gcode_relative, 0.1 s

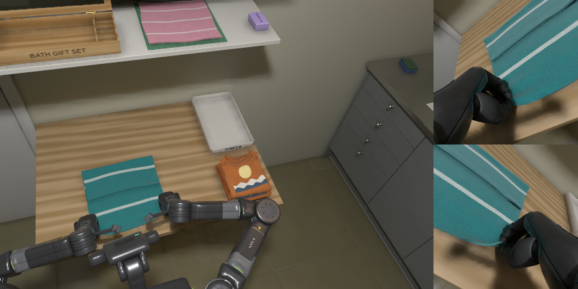R 500 -141 16, 5 6 -100, 100 7 5, 0, tips 18 46 121, 21 59 125, 5 53 123, -12 52 122, -27 54 109. L 480 118 16, 5 -5 -100, -100 -5 -5, 0, tips 17 -45 121, 21 -60 125, 4 -55 124, -12 -54 122, -28 -56 109. Base. Camera -150 -28 1244, 58 -26 -77, -31 -95 9

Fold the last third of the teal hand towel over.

T1 G91 G1 X0.2 Y-0.2 Z2.4
T2 G91 G1 X0.2 Y0.1 Z1.9
T2 M100 (index) 0.2 1.3 -0.4
